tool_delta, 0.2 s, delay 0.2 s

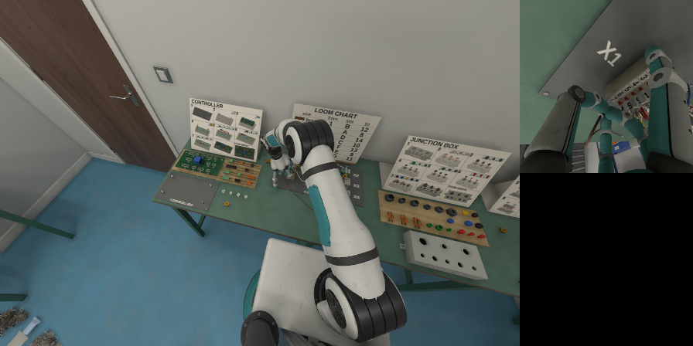R 144 863 558, 39 91 -16, 84 -42 -35, 1, tips 0 -8 133, 89 -29 145, 4 4 130, -7 9 134, -89 -29 145. Base. Camera 1760, 0 83 55, 100 0 0

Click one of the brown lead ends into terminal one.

R498510471509501485499t500508493i500500500m496497497r507492492l500500500 B500500500
